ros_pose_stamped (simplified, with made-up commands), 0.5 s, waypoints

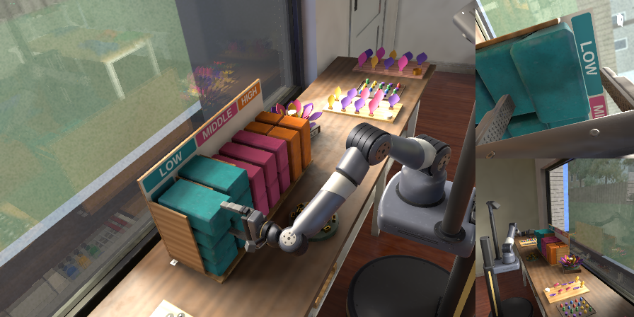R 513 538 286, 100 -1 -6, 6 1 100, 106. Base. Camera -43 1099 1094, 52 -61 -60, -82 -55 -16
pose: {position: {x: 0.5128, y: 0.5376, z: 0.2857}, orientation: {x: 0.514, y: 0.514, z: 0.481, w: 0.490}}
gripper: {position: 0.1062}
base: {forward: 0.0000, left: 0.0000, turn_left: 0.000}

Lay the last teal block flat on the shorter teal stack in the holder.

pose: {position: {x: 0.5434, y: 0.5376, z: 0.3167}, orientation: {x: 0.515, y: 0.512, z: 0.481, w: 0.491}}
base: {forward: 0.0000, left: -0.0001, turn_left: 0.000}
